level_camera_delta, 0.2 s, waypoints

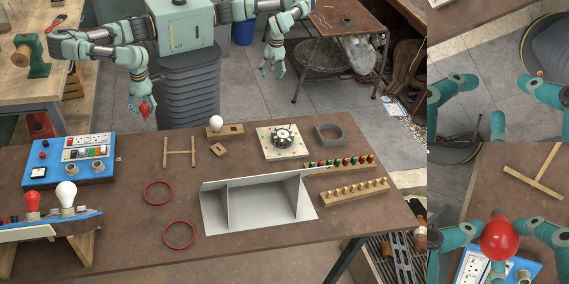R -272 903 1025, 0 100 0, -1 0 -100, 37, tips 0 -25 146, 24 14 146, -23 14 146. L 265 897 1259, 0 100 2, -95 1 -31, 50, tips 0 33 147, 29 -16 147, -28 -16 146. Base. Camera 1903, 0 73 68, 100 -1 0

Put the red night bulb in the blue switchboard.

R419504439500527500486t500510497i487493495m513494495 L499500500500500499499t500500500i499500500m500500501 B500500500
